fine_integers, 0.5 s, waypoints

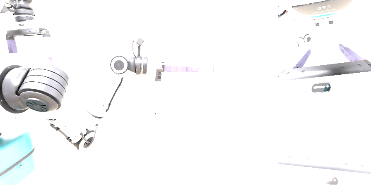R 340 -613 1218, 16 -98 -12, -91 -10 -41, 0. L 304 -21 1254, 0 0 -100, 0 100 0, 128. Camera -357 -537 1280, 96 17 -20, 16 -98 -7
34046,-61256,121806,11995,-15601,15446,0,30439,-2088,125405,19,-31401,-1,12800

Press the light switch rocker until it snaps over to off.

34789,-62840,121612,11992,-15602,15487,24,30421,-2029,125432,21,-31404,12,12800
